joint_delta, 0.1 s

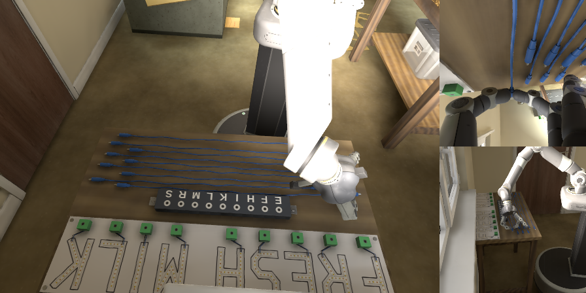R joints 5 52 23 102 16 51 140, 505 283 37, -30 56 -77, -94 -29 15, 3, tips 0 -16 159, 30 105 172, 0 10 161, -30 103 173. Torso joints 767. Base. Camera 892 53 645, -54 -19 -82, -35 94 2

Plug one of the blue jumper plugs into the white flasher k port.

R502490502502496510503497t500512493i500501499m500480488r500502499 B500500500
